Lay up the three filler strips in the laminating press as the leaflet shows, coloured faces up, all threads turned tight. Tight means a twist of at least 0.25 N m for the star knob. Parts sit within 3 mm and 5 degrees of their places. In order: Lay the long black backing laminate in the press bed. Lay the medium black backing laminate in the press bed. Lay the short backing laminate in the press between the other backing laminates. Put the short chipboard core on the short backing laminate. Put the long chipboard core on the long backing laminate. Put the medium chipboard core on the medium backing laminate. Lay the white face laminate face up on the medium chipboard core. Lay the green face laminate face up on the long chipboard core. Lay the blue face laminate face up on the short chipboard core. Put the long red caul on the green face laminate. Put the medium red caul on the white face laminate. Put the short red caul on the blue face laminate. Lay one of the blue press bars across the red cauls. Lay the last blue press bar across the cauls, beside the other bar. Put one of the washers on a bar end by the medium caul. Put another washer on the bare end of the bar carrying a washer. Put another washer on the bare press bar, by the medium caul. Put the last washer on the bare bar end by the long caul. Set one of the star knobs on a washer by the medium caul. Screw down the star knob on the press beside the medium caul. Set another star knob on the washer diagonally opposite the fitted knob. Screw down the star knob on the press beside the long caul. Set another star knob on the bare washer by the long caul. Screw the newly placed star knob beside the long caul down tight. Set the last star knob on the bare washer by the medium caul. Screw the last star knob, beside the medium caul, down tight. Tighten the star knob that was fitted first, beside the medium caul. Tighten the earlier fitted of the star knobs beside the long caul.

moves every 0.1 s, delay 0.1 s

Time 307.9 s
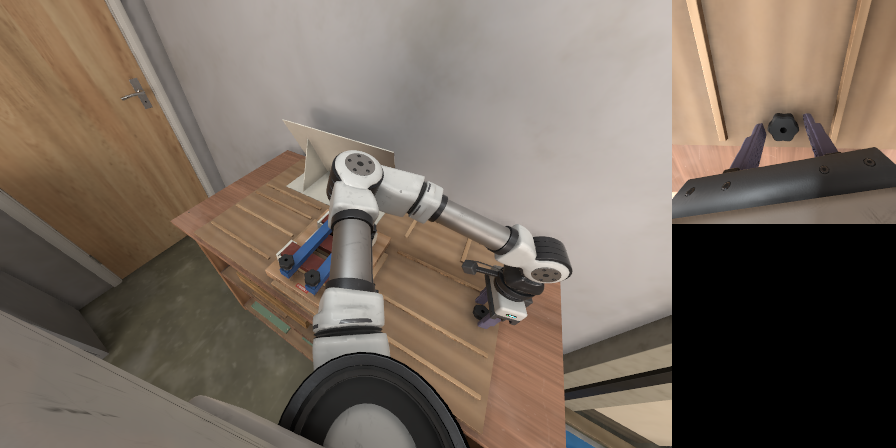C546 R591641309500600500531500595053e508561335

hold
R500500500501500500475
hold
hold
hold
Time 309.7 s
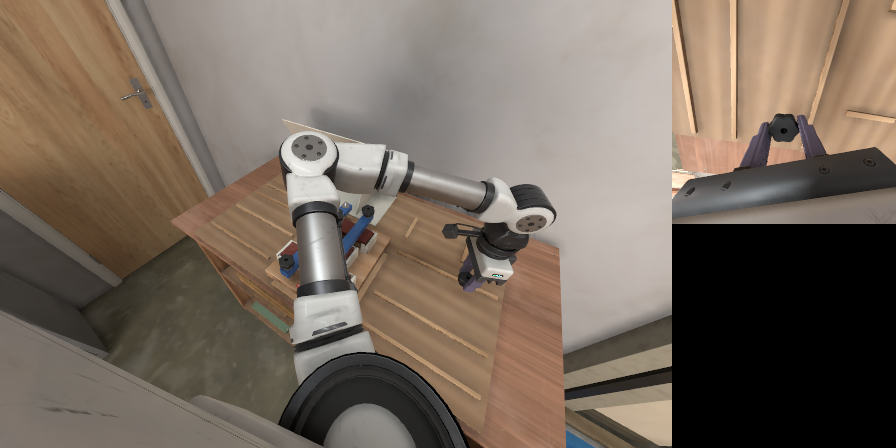C546 R572619325501600500512500599037e480549328

R454482541500487501500
R453483543500487500500
R454484543500488500500
R454485543500488501500
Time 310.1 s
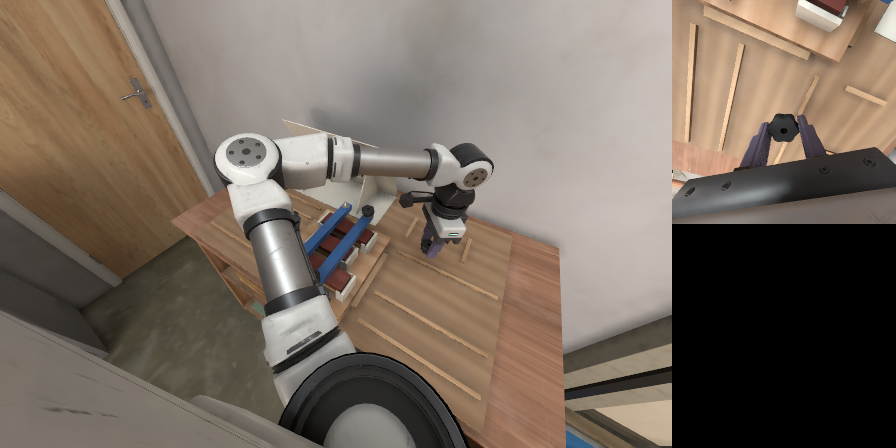C546 R551611343501600500493500600037e462547320

R454487543500487501500
R454488544501487500500
R454489544501487500500
R454491545500487501500
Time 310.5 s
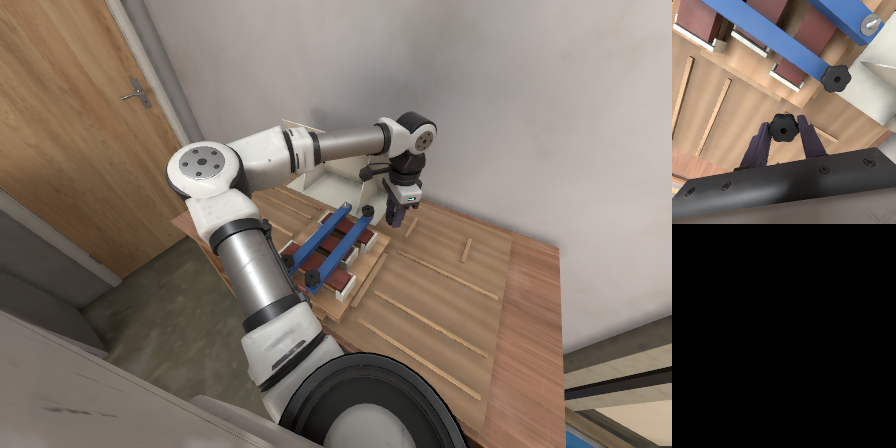C546 R531605362501600500474500596037e453547314

R455493544500488501500
R458495541501489500500
R464497536501490500500
R474501527500492501500
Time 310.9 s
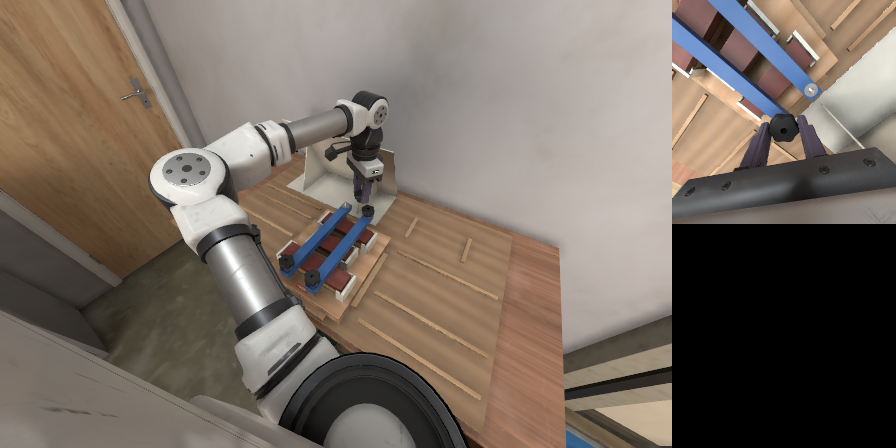C546 R511602380501600500457501590037e451549313

R484503517500495501500
R493502508
hold
hold
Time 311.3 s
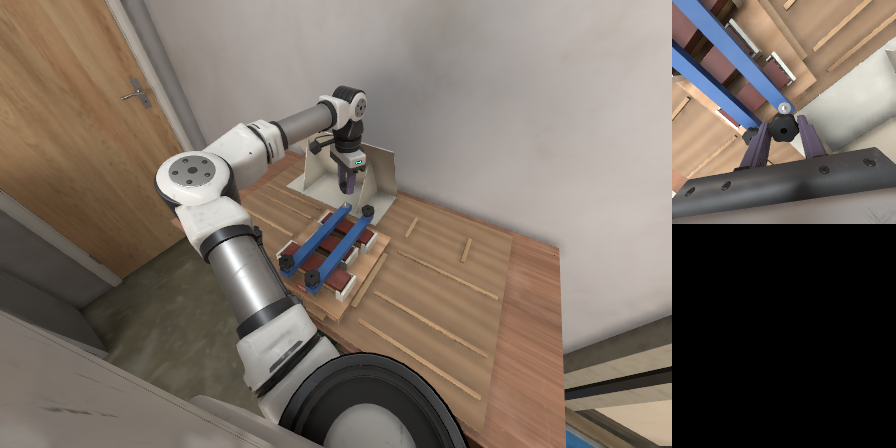C546 R505602386500600499451501587037e452549314

R501508500501500500500
R502515501
R501518500
R501516500
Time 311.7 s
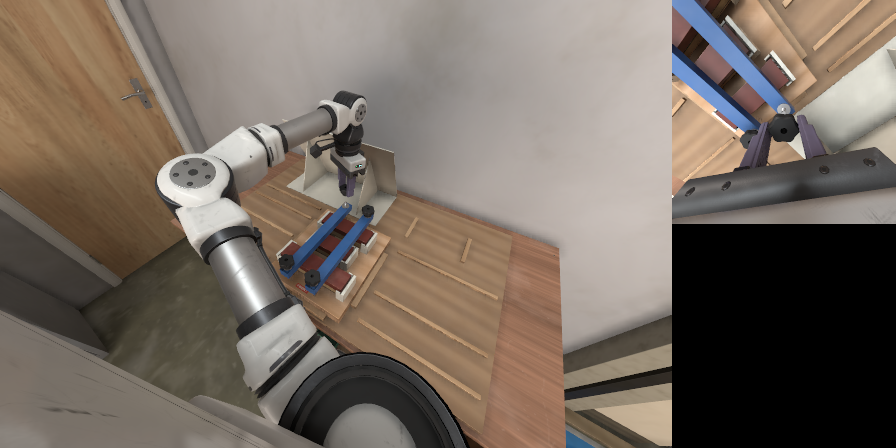C546 R505607386500600500451500587037e451552314

R500513500
R500510500
hold
R500501500
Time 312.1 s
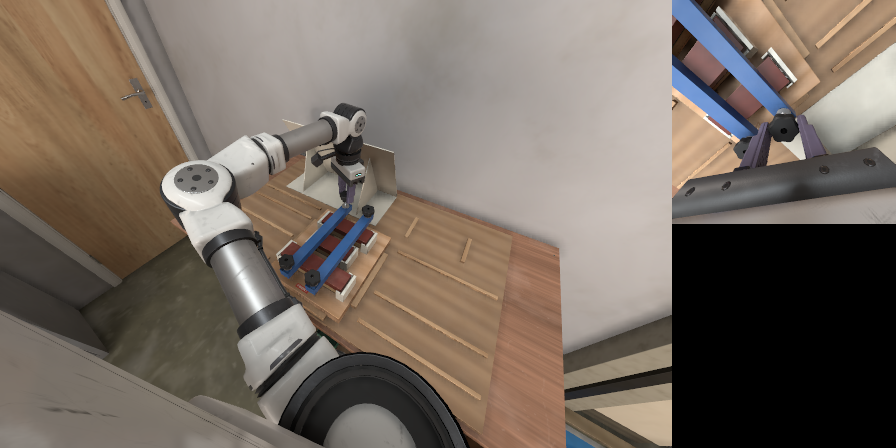C546 R505612386500600500451500587037e451554314

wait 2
R500500500
R499501500
R499503500
R500505500
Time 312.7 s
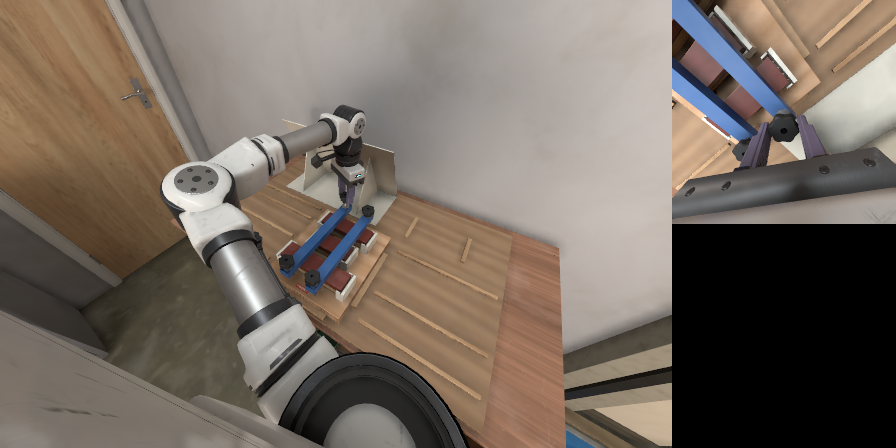C546 R505613386500600500451500587037e451554314

R500506500
R500506500
R500504499
R500503500
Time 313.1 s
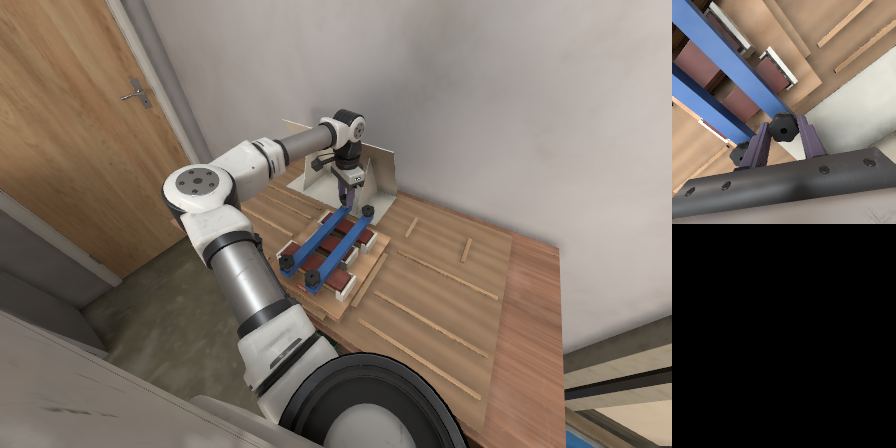C546 R505615386500600500451500587037e450555314

hold
hold
R500501500500520500500
R500501500500541500500
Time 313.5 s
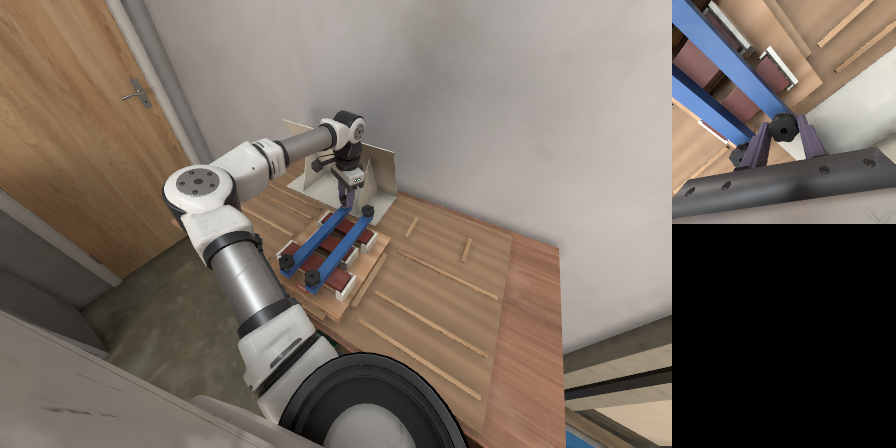C546 R505615386500600500462500592037e450556315

R500501500500548500500
R500501500500548500500
R500501500501549500500
R500501500501549500500
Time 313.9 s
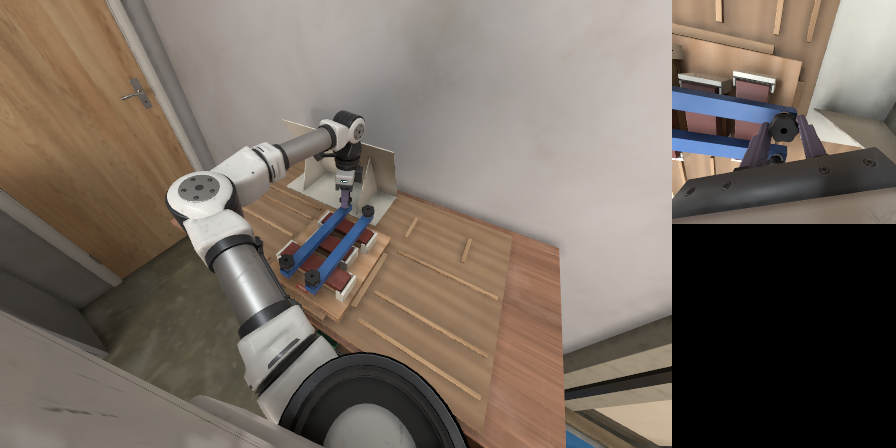C546 R505615386500600500533500594037e450559315

R500501500501549501500
R500501500501549500500
R500501500501548500500
R500501501501548500500
